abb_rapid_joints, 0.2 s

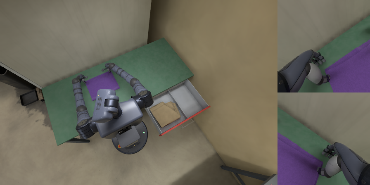R joints 47 9 -39 53 23 -52 25, 716 -109 882, 2 11 -99, 100 6 3, 46, tips 15 16 124, 21 77 126, 4 78 126, -13 78 122, -28 80 109. L joints 41 10 -18 55 25 -54 5, 714 182 882, 1 -16 -99, -100 8 -3, 46, tips 15 -16 124, 21 -77 125, 4 -77 125, -13 -78 122, -28 -80 109. Torso joints 804. Base. Camera -177 -26 2183, 33 -19 -92, -47 -88 1
T_ROB_R: MoveAbsJ [46.7,9.0,-38.7,52.9,22.7,-51.5,25.5], vmax, fine, tool0;
T_ROB_R: g_MoveTo 46.4;
T_ROB_R: Set_thumb [14.8,16.2,124.4];
T_ROB_R: Set_index [20.9,77.3,125.7];
T_ROB_R: Set_middle [3.6,77.9,125.6];
T_ROB_R: Set_ring [-12.6,78.0,121.7];
T_ROB_R: Set_little [-28.0,79.8,109.4];
T_ROB_L: MoveAbsJ [41.5,10.1,-18.4,54.6,25.0,-54.0,5.5], vmax, fine, tool0;
T_ROB_L: g_MoveTo 46.2;
T_ROB_L: Set_thumb [14.5,-16.2,124.5];
T_ROB_L: Set_index [20.9,-77.3,125.4];
T_ROB_L: Set_middle [3.7,-77.4,125.1];
T_ROB_L: Set_ring [-12.6,-77.7,121.6];
T_ROB_L: Set_little [-27.9,-80.3,109.1];
Set_torso [803.5];
Set_base [0.0,0.0,0.0];

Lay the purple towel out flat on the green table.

T_ROB_R: MoveAbsJ [47.1,7.4,-39.5,50.6,20.3,-52.2,27.3], vmax, fine, tool0;
T_ROB_R: g_MoveTo 46.7;
T_ROB_R: Set_thumb [14.9,16.0,124.4];
T_ROB_R: Set_index [20.8,76.7,125.7];
T_ROB_R: Set_middle [3.7,78.0,125.6];
T_ROB_R: Set_ring [-12.6,77.4,121.7];
T_ROB_R: Set_little [-27.9,79.2,109.4];
T_ROB_L: MoveAbsJ [41.1,9.1,-19.7,54.4,20.5,-54.1,9.1], vmax, fine, tool0;
T_ROB_L: g_MoveTo 46.3;
T_ROB_L: Set_thumb [14.8,-16.8,124.5];
T_ROB_L: Set_index [20.8,-77.2,125.4];
T_ROB_L: Set_middle [3.7,-77.2,125.0];
T_ROB_L: Set_ring [-12.5,-77.7,121.6];
T_ROB_L: Set_little [-27.8,-80.5,109.1];
Set_base [-0.1,0.0,0.0];
